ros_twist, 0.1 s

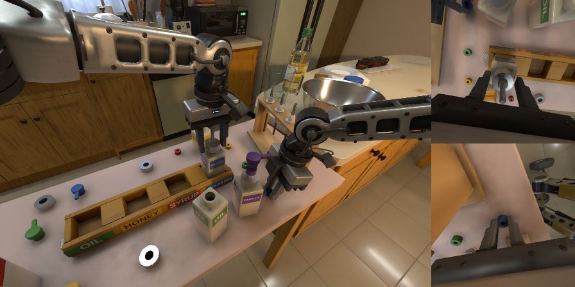R 371 -222 19, 0 20 -98, -100 0 0, 20. L 463 -81 131, 0 0 -100, -21 98 0, 48. Base. Camera 123 -18 424, 75 -16 -64, -21 -98 0

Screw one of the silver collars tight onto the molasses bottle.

right_twist: {linear: {x: 0.000, y: 0.000, z: 0.000}, angular: {x: 0.00, y: 0.00, z: 0.00}}
right_gripper: {position: 0.016}
left_twist: {linear: {x: 0.000, y: 0.000, z: 0.000}, angular: {x: -0.01, y: 0.00, z: -1.64}}
left_gripper: {position: 0.032}
cmd_vel: {linear: {x: 0.000, y: 0.000}, angular: {z: 0.00}}
